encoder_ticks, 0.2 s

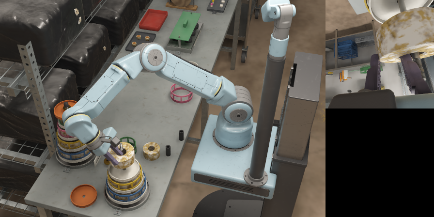R joints -18 48 45 76 -36 106 25, 398 396 236, -59 -1 -81, 0 -100 1, 30. Torso joints 515. Base. Camera -85 1289 1382, 24 -70 -68, -95 -30 -3
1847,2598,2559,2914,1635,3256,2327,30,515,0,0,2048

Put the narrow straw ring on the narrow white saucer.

1851,2624,2556,2943,1646,3191,2351,20,515,0,0,2048
